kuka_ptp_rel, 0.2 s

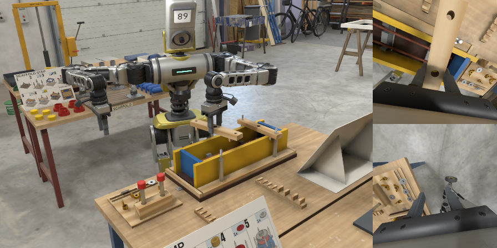R joints 82 103 -76 130 -84 93 100, 269 -401 1029, 1 1 -100, -96 -29 -1, 50. L joints 90 22 -83 97 -90 97 106, 427 45 1031, 0 1 -100, 52 -85 -1, 39. Torso joints 452. Base. Camera 1664 -359 1604, -90 21 -39, 24 97 -5

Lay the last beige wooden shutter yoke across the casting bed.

R: PTP_REL {A1 0.02, A2 -0.11, A3 0.06, A4 0.06, A5 0.01, A6 0.09, A7 0.17}
L: PTP_REL {A1 -0.72, A2 -5.13, A3 -0.90, A4 -2.87, A5 -1.03, A6 -0.87, A7 -4.73}
L: GRIP(29.4)
